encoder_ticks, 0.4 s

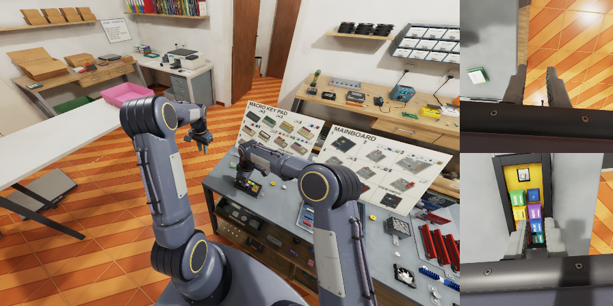R joints -40 70 9 63 -25 64 -31, 450 194 51, 0 0 -100, -100 1 0, 21. L joints 14 26 -16 84 -12 62 -24, 461 448 136, 0 0 -100, 1 100 0, 25. Torso joints 539. Base. Camera 43 43 695, 60 35 -72, 50 -86 0
1587,2842,2145,2767,1767,2775,1700,21,2202,2342,1863,2998,1910,2758,1780,25,539,0,0,2048

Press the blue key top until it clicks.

1580,2828,2146,2786,1769,2772,1710,21,2202,2342,1863,2998,1910,2757,1780,25,539,0,0,2048
